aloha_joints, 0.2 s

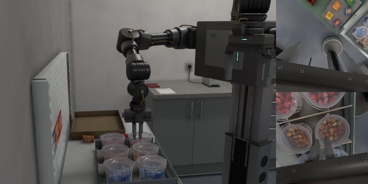R joints 91 11 -118 89 -62 1 103, 522 -113 142, 0 0 -100, -91 42 0, 14. L joints -39 140 44 100 -76 35 139, 505 382 471, 0 0 -100, 0 -100 0, 110. Torso joints 923. Base. Camera 1192 850 610, -56 -80 -22, -82 57 1
[-0.680, 2.452, 0.775, 1.738, -1.321, 0.612, 2.426, 1.00, 1.583, 0.195, -2.068, 1.559, -1.075, 0.020, 1.799, 0.13, 0.923, 0.000, 0.000, 0.000]

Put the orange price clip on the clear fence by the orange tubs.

[-0.679, 2.451, 0.774, 1.739, -1.322, 0.612, 2.425, 1.00, 1.567, 0.191, -2.083, 1.464, -1.058, 0.049, 1.720, 0.12, 0.923, 0.000, 0.000, 0.000]
